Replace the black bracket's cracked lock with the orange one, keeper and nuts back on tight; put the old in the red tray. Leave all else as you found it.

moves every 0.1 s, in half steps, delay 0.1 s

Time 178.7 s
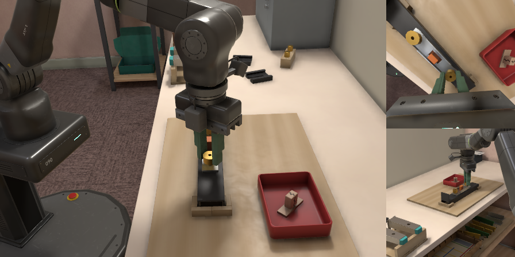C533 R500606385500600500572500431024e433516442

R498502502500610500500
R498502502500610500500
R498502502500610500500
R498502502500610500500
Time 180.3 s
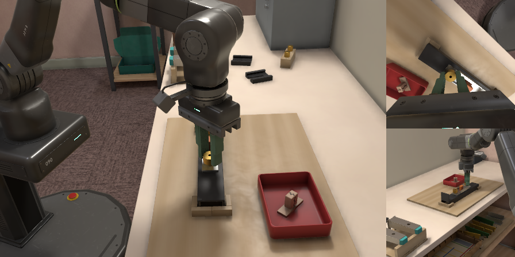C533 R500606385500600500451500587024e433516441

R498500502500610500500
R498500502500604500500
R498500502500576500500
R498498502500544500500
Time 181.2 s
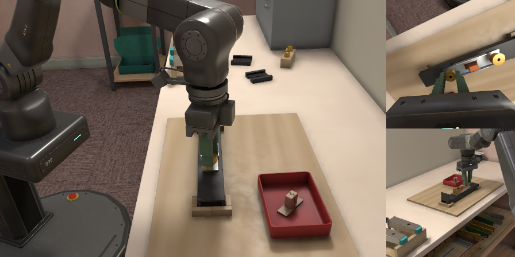C533 R500606385500600500531500595024e433516442

hold
hold
R498498500500496500500
R498498500500474500500
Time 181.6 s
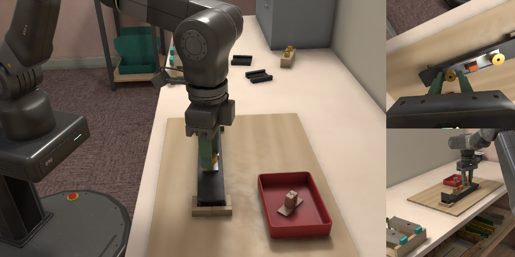C533 R500606385500600500530500595035e433516442

R498498502500446500500
R500496502500418500500
R500496500500400500500
R498498500500392500500
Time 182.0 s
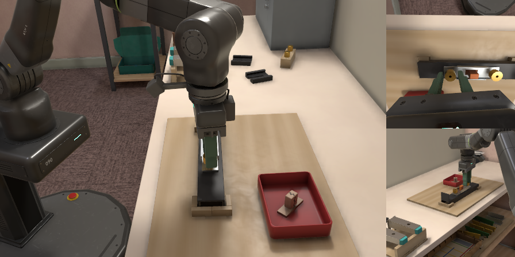C533 R500605385500600500483500599035e433516442

R498496502500390500500
R498496502500390500500
R498498502500390500500
R498498500500390500500
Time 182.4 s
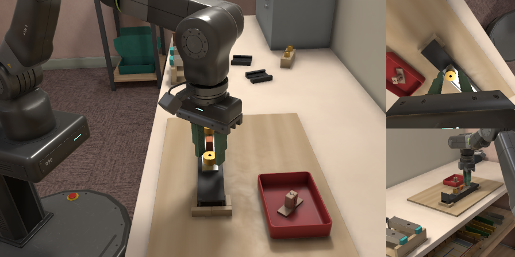C533 R500605385500600500410500544035e433516442

R498498500500390500500
R498498502500392500500
R500498502500392500500
R500498502500390500500
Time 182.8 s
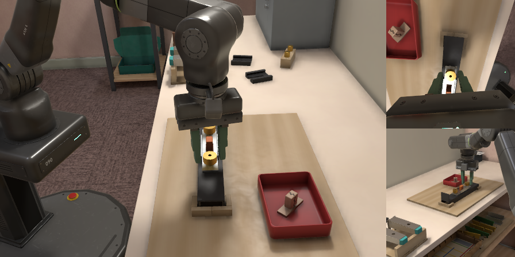C533 R500605385500600500404500474035e433516442

R498498500500390500500
R498498500500390500500
R498498502500390500500
R498500502500390500500
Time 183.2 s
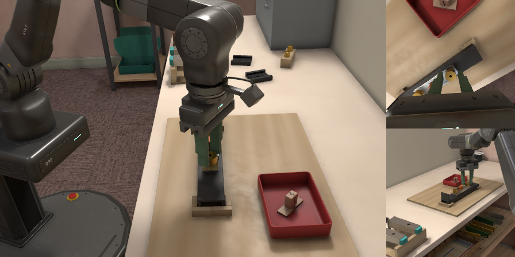C533 R500605385500600500455500411035e433516442

R498498502500390500500
R498498500500392500500
R498498500500392500500
R498500500500390500500
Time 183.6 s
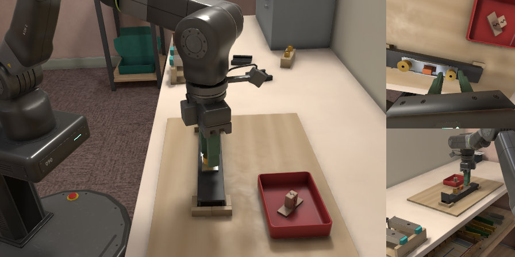C533 R500605385500600500536500407035e433516442

R500500502500390500500
R500498502500390500500
R498498502500390500500
R498500502500390500500
